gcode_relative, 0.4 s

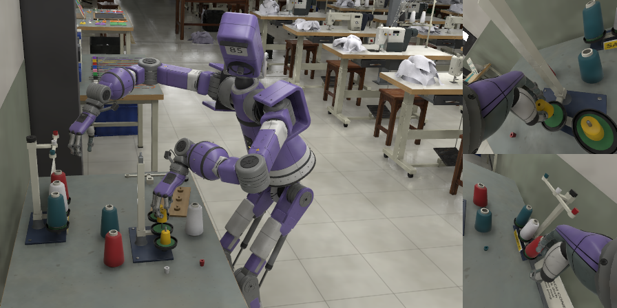R 611 -250 222, 0 0 -100, 89 45 0, 42, tips 15 18 124, 23 75 126, 7 75 125, -10 40 66. L 476 136 120, 4 2 -100, -89 -44 -5, 20, tips 15 -28 124, 24 -63 126, 6 -62 125, -10 -43 56. Base. Camera 1189 1596 985, -52 -77 -37, -84 53 6

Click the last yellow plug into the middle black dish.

T2 G91 G1 X0.1 Y0.5 Z-23.3 A0.0 B0.0 C0.0 S4.7
